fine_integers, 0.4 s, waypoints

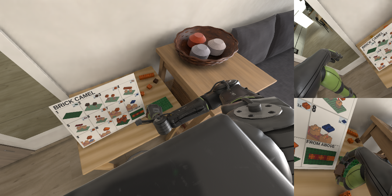R 340 -169 765, 18 11 -98, 91 -39 12, 27, tips 15 24 124, 23 66 125, 6 66 125, -10 43 56, -22 42 51. L 266 333 1215, 0 0 -100, -100 0 0, 96, tips 15 12 123, 21 -106 124, 4 -106 125, -13 -107 122, -28 -104 102. Base. Head -26 58. Camera 82 -29 1425, 48 -23 -85, -44 -90 0
34020,-16949,76482,25925,17257,3322,2652,1492,2427,12415,2315,6566,12523,600,6591,12477,-1009,4319,5586,-2192,4159,5127,26585,33294,121513,22201,-22203,17,9600,1502,1196,12309,2111,-10564,12424,400,-10617,12530,-1256,-10691,12153,-2815,-10435,10223,0,0,0,-4522,10092

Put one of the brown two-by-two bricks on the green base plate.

31384,-12459,76308,25037,22640,6134,1177,1681,4339,11925,2192,5563,12226,569,5817,12171,-1037,4276,5599,-2154,4157,5126,26587,33300,121511,22207,-22209,6,9600,1500,1195,12310,2112,-10563,12425,400,-10616,12531,-1257,-10692,12153,-2816,-10435,10224,4,8,1,-4517,10091
